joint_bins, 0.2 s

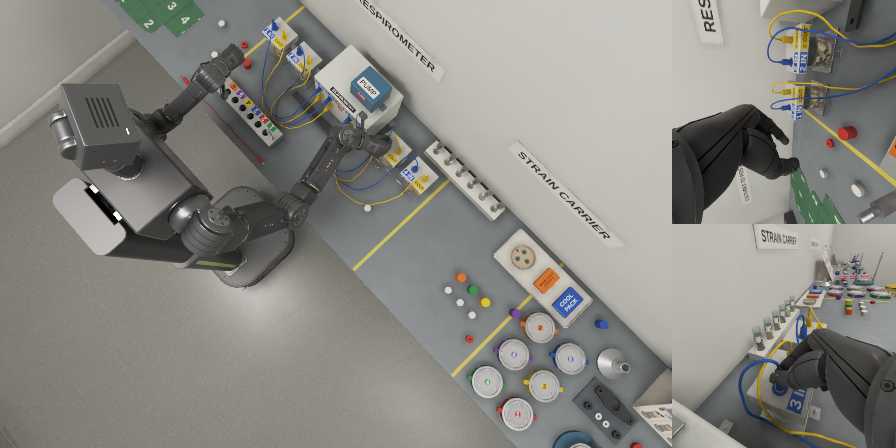R joints 31 10 -21 66 -31 -66 126, 673 -275 143, 70 4 -72, 7 -100 1, 0, tips 16 33 106, 14 44 106, 5 38 53, -8 36 48, -18 35 43. L joints -2 12 -9 122 -25 -76 -17, 470 296 194, 16 69 -71, -98 21 -1, 12, tips 12 -22 104, 13 -57 105, 5 -36 62, -8 -34 55, -18 -33 49. Torso joints 859. Base. Camera 216 -497 1428, 9 10 -99, 73 -68 0

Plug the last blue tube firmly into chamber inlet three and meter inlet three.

128 129 128 131 130 126 126 0 128 128 128 128 128 128 128 128 128 128 128 128 128 128 128 128 128 128 128 128 128 128 39 128 128 128 128 128 128 128 128 128 128 128 128 128 128 128 128 128 128 128
